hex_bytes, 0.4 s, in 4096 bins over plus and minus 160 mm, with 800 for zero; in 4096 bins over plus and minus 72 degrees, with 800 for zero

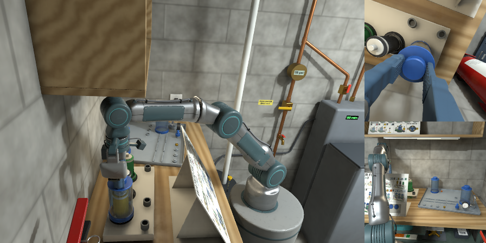R -164 527 633, 0 100 0, 11 0 -99, 41. Base. Camera 720, 3 42 91, 100 -7 0

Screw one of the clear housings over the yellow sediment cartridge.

75F7CD806808805C0DA5B800800800
